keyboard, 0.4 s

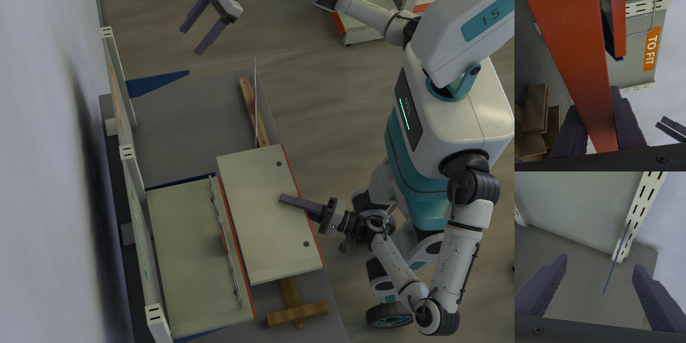R -158 1176 1156, -62 71 -34, -49 0 87, 85. L 104 1388 753, -95 -6 31, 7 -100 3, 25. Base. Camera 2341, 2 85 52, 100 -2 0

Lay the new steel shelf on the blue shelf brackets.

R> d1 r2 L> a17 r27 w92 x13
